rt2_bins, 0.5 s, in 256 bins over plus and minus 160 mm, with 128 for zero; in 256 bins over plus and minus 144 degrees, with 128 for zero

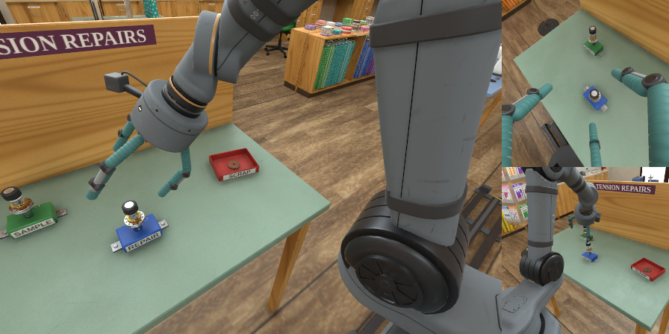R 590 266 1073, 32 52 -79, 95 -11 31, 128. Base. Camera 200 292 1400, 58 -49 -65, -59 -80 7

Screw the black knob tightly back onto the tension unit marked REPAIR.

0 120 123 144 132 125 127 0 128 128 128
